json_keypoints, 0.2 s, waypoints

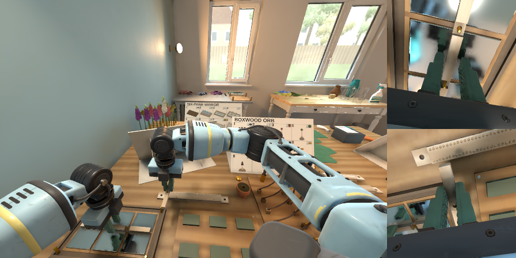R 540 -221 95, 0 0 -100, -71 -71 0, 13. L 576 -27 36, -1 -1 -100, 71 -70 0, 22. Base. Head -40 26. Camera 203 -59 518, 69 -58 -44, -65 -76 0
{"right": {"points": [539.5, -221.4, 215.4, 551.6, -209.9, 95.4, 528.5, -233.1, 95.4]}, "left": {"points": [577.2, -25.9, 155.9, 590.7, -41.8, 35.9, 561.0, -12.4, 35.9]}, "base": [0.0, 0.0, 0.000], "head": [-0.704, 0.452]}

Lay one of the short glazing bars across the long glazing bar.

{"right": {"points": [542.1, -201.3, 214.4, 549.7, -194.3, 94.4, 535.6, -208.5, 94.4]}, "left": {"points": [577.4, -20.1, 189.9, 594.7, -39.4, 69.8, 557.2, -2.2, 70.0]}, "base": [0.0, -0.4, 0.000], "head": [-0.702, 0.452]}
